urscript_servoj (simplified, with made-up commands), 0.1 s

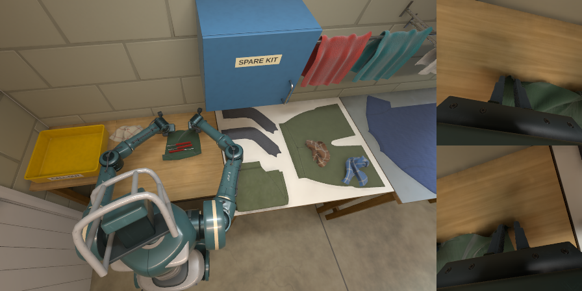R joints 87 22 -98 61 -103 64 -138, 667 -159 22, 38 1 -93, 1 -100 0, 21. L joints 84 5 -93 51 71 -70 51, 654 33 21, 37 1 -93, 1 -100 0, 20. Torso joints 325. Base. Camera -56 -201 1080, 49 -6 -87, -9 -100 2
right: servoj([1.5163, 0.3900, -1.7050, 1.0610, -1.8004, 1.1112, -2.4012])
right: rq_move(207)
left: servoj([1.4737, 0.0811, -1.6287, 0.8917, 1.2420, -1.2170, 0.8960])
left: rq_move(209)
set_torso([0.325])
set_base([0.000, 0.000, 0.0000])

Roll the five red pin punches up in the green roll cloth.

right: servoj([1.5204, 0.3770, -1.6965, 1.0196, -1.7855, 1.1160, -2.4344])
right: rq_move(192)
left: servoj([1.4796, 0.0820, -1.6192, 0.8668, 1.2488, -1.2187, 0.8664])
left: rq_move(192)
set_base([0.000, 0.000, 0.0001])
